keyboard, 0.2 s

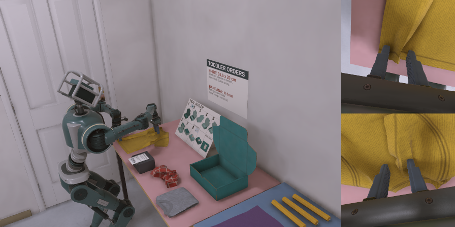R -184 1023 1972, 10 99 5, -49 1 87, 30. L -469 1027 1900, 0 100 1, 51 1 -86, 29. Base. Camera 1055, -3 41 91, 100 8 0

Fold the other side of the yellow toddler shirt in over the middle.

R> d1 s2 z3 L> d1 s2 z3
